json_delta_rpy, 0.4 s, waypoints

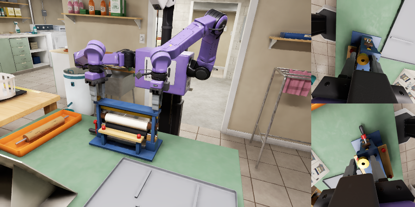R 511 -162 239, 0 0 -100, -99 14 0, 39. L 461 118 237, 0 0 -100, 100 10 0, 39. Base. Camera 1193 381 586, -86 -32 -40, -37 93 6

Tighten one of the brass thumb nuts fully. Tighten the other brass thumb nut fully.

{"right": {"position": {"x": 0.2, "y": -0.9, "z": -0.5}, "rotation": {"roll": 0.0, "pitch": 0.0, "yaw": -50.0}, "grip": 0.21}, "left": {"position": {"x": -0.6, "y": 0.4, "z": -0.4}, "rotation": {"roll": 0.1, "pitch": -0.1, "yaw": -50.1}, "grip": 0.20}}
